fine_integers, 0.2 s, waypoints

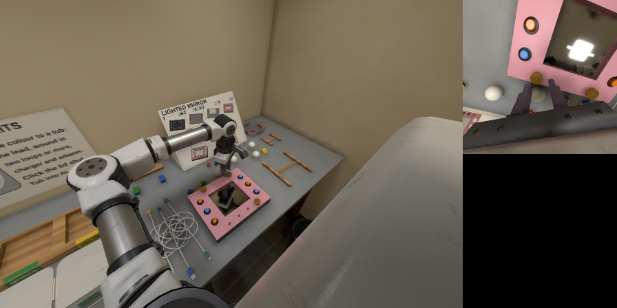R 628 -330 71, 1 -1 -100, -50 86 -1, 34. Base. Head -38 40. Camera 237 -52 574, 60 -47 -65, -62 -79 0
62828,-33012,7101,-8194,30261,-125,3436,0,0,0,-6647,7060

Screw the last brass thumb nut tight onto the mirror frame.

65594,-29293,7604,-10664,29472,-110,3436,-8,-3,0,-6647,7060
